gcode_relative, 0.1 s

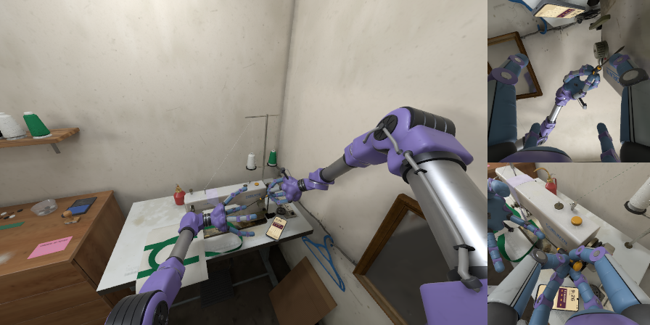R 736 -367 971, 57 55 -61, 23 -82 -52, 8, tips 0 -11 174, 19 -5 178, -6 17 177, -10 1 174. L 661 -210 958, -5 -100 4, 83 -6 -55, 195, tips 0 110 179, 110 0 179, 0 -110 179, -110 0 179. Camera 107 -26 1556, 84 -25 -48, -28 -96 0

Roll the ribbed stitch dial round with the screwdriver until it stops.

T1 G91 G1 X-0.5 Y-0.9 Z-1.0 A-0.1 B-0.1 C0.4 S0.0
T2 G91 G1 X0.2 Y-1.7 Z-0.5 A-1.2 B-0.4 C0.0 S195.4
